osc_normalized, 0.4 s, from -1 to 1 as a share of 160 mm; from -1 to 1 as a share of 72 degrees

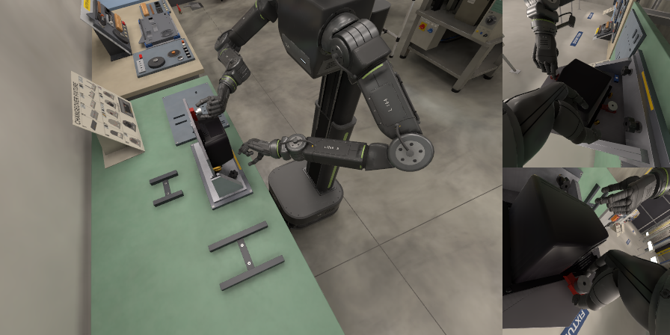R 500 36 1176, 100 0 0, 0 95 -31, 22, tips 13 15 104, 12 64 106, 5 37 63, -9 34 55, -18 33 49. L 415 184 1033, 72 -9 -69, -35 81 -47, 27, tips 13 -12 104, 13 -66 105, 6 -36 63, -8 -34 56, -17 -33 50. Base. Camera 522 691 1701, -13 -56 -82, -92 38 -11

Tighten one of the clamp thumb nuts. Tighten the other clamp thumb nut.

[0.000, 0.000, 0.000, 0.000, 0.000, 0.000, 0.44, 0.000, 0.000, 0.000, 0.000, 0.000, 0.000, 0.000, 0.000, 0.000, 0.000, 0.000, 0.000, 0.000, 0.000, 0.000, -0.020, -0.088, -0.088, 0.175, -0.120, -0.055, 0.34, 0.000, 0.000, 0.000, 0.000, 0.000, 0.000, 0.000, 0.000, 0.000, 0.000, 0.000, 0.000, 0.000, 0.000, 0.000, 0.000, 0.000, 0.000]
